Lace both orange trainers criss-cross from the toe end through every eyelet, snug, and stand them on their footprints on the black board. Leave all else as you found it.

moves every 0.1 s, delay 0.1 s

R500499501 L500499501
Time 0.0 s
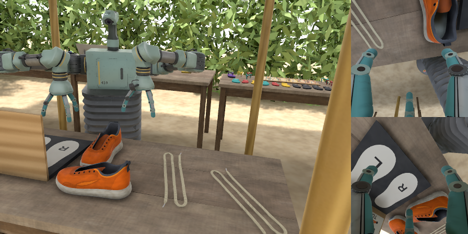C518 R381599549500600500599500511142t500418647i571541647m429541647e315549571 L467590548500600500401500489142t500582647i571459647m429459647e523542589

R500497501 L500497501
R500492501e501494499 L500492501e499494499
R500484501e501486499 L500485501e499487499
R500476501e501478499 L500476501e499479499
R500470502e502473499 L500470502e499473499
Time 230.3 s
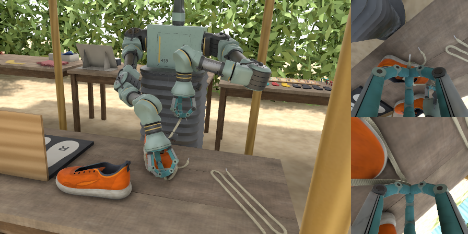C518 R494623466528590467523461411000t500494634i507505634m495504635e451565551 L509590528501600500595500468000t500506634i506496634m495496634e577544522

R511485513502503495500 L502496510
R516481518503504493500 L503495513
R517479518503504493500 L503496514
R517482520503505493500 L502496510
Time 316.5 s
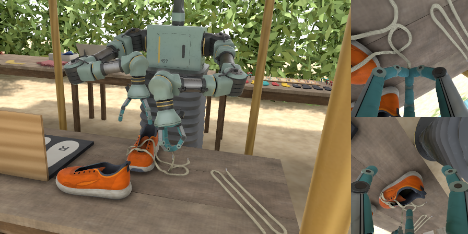C518 R464600549505600493599496515142t500418646i571541646m429541646e394555567 L500608483520596478596477484000t500506634i506495634m495497634e555551521

L511508486505546481500
L510510487506545480500
L510512487507545480500
L509512488507544479500
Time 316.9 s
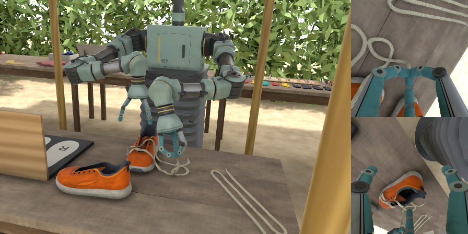C518 R464600549505600493599496515142t500418646i571541646m429541646e394555567 L504611477526592471567461437000t500506634i506495634m495497634e554553521

L509514488508544478500
L508515489509543477500
L508515489510542477500
L509515489511542476500
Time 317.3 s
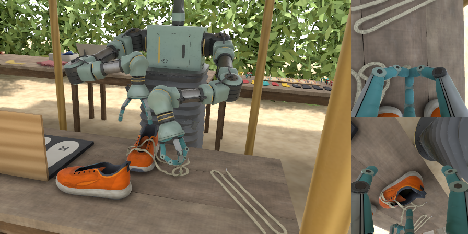C518 R464600549505600493599496515142t500418646i571541646m429541646e394555567 L507616473532587463517457411000t500506634i506495634m495497634e552556522

L508514490510539477500
L505514494507528483500
L501513499504515491500
L499513503
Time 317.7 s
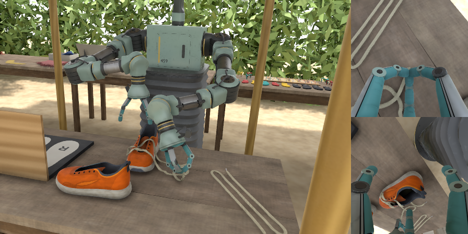C518 R464600549505600493599496515142t500418646i571541646m429541646e394555567 L509621468537583457466469411000t500506634i506495634m495497634e550558523

L497512506
L495510508
L492508510
L490507512
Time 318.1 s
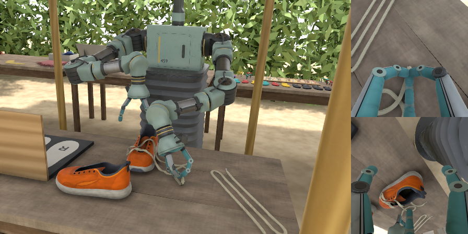C518 R464600549505600493599496515142t500418646i571541646m429541646e394555567 L508626470538582457461472412000t500506634i506495634m495497634e548560524

L490506513i493505494m506504495
L491504512t500497496i496504495m503502496
L493501510t500504498i502500497m497499498
Lt500508499i506498498m493496499
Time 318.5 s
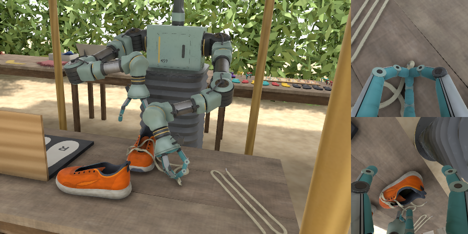C518 R464600549505600493599496515142t500418646i571541646m429541646e394555567 L505629473537582457461472412000t500506634i506495634m495497633e546562525

L498499504t500508499i507497499m492496500
L500498502t500506500m494496501
L500496502501500501500t500502500m497498501
L500485502509500508500i501500500
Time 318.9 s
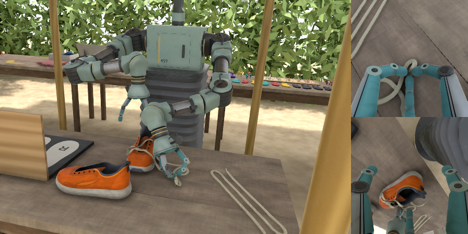C518 R464600549505600493599496515142t500418646i571541646m429541646e394555567 L504629475537582457461472412013t500515632i513493632m488493632e545563526

L499473503518500516500
L499464504524500523500
L499464505525500524500
L499473503518500517500
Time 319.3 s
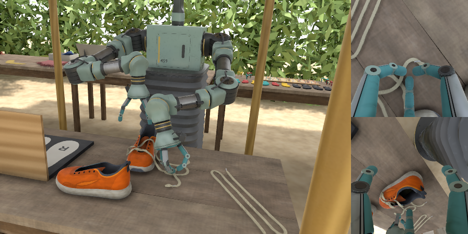C518 R464600549505600493599496515142t500418646i571541646m429541646e394555567 L503623476526592471465481408015t500515633i514492632m487492633e551558523

L499485502510500509500
hold
hold
hold
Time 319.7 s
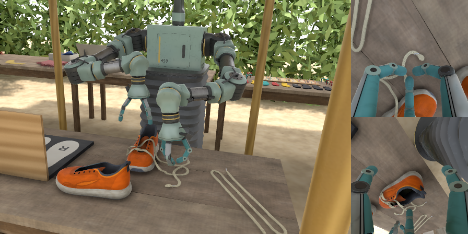C518 R464600549505600493599496515142t500418646i571541646m429541646e394555567 L502617477511598487466491406015t500515633i514492632m487492633e556554522

L501501498499486503500
L502504495499471505500
L501507493499460507500
L501507493499456507500
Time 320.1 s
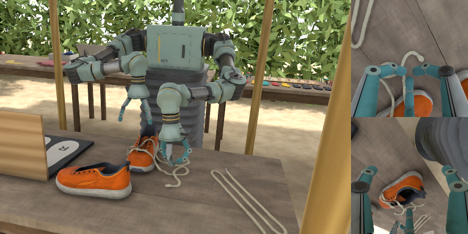C518 R464600549505600493599496515142t500418646i571541646m429541646e394555567 L502617476511599488479490403015t500515633i514492632m487492633e555554522

L500507493499456507500
L500507493499456507500
L500507492499456507500
L501506492500456506500
